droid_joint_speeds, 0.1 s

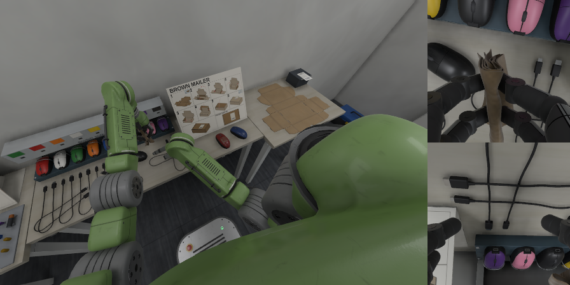R joints -25 -43 84 67 14 -88 -45, 523 -43 874, 59 6 -81, -10 99 0, 76, tips 18 -43 146, 18 49 147, -18 95 135, -18 -71 147. L joints -15 23 58 31 128 134 -118, 624 61 922, 11 1 -99, 14 -99 0, 1, tips 19 1 147, 18 -16 146, -18 -12 147, -18 6 147. Torso joints 654. Base. Camera 96 -33 1488, 49 -26 -83, -46 -89 0

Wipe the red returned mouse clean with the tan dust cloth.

[0.00, 0.00, 0.00, 0.00, 0.00, 0.00, 0.00, 0.39, 0.000, 0.000, 0.000, 0.000, 0.000, 0.000, 0.000, 0.000, 0.000, 0.000, 0.000, 0.000, 0.00, 0.00, 0.00, 0.00, 0.00, 0.00, 0.00, 1.00, 0.000, 0.000, 0.000, 0.000, 0.000, 0.000, 0.000, 0.000, 0.000, 0.000, 0.000, 0.000, 0.000, 0.000, 0.000, 0.00]
